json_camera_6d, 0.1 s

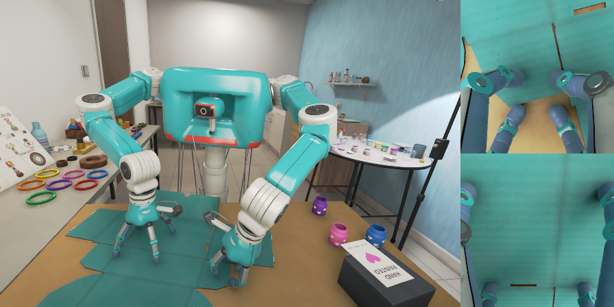R -222 232 555, -6 94 32, -78 15 -60, 126, tips 0 -73 123, 73 0 123, 0 73 123, -73 0 123. L -4 265 482, -32 83 46, -35 -55 75, 36, tips 0 25 123, 25 0 123, 0 -25 123, -26 0 124. Base. Camera 425, 6 -94 -32
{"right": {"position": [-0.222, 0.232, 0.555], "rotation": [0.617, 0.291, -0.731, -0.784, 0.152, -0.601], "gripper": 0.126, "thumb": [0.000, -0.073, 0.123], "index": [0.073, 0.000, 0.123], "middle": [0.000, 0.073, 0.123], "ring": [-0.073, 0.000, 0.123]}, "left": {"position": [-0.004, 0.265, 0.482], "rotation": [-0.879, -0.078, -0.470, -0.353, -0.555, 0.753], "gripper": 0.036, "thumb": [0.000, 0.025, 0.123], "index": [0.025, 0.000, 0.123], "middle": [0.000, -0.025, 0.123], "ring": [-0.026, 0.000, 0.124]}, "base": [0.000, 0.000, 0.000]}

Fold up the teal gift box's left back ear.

{"right": {"position": [-0.224, 0.248, 0.562], "rotation": [0.616, 0.282, -0.735, -0.785, 0.147, -0.602], "gripper": 0.117, "thumb": [0.000, -0.063, 0.126], "index": [0.068, 0.000, 0.125], "middle": [0.000, 0.060, 0.127], "ring": [-0.053, 0.000, 0.128]}, "left": {"position": [-0.011, 0.266, 0.482], "rotation": [-0.877, -0.175, -0.448, -0.316, -0.493, 0.811], "gripper": 0.039, "thumb": [0.000, 0.026, 0.123], "index": [0.025, 0.000, 0.123], "middle": [0.000, -0.027, 0.124], "ring": [-0.026, 0.000, 0.123]}, "base": [0.000, 0.000, 0.000]}
